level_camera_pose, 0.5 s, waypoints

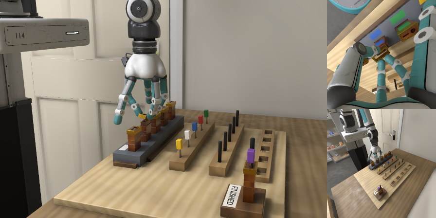R -46 225 846, 0 100 0, 94 0 -34, 19, tips 0 -18 146, 102 -33 139, 9 13 146, -11 15 147, -94 -31 142. Base. Camera 343, 0 25 97, 100 1 0
R488556462500600500594500466019t500500500i500500500m500500500r500500500l500500500 B500500500

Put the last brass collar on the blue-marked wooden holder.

R488557462512599509595491470004t500505498m500496498r500495498
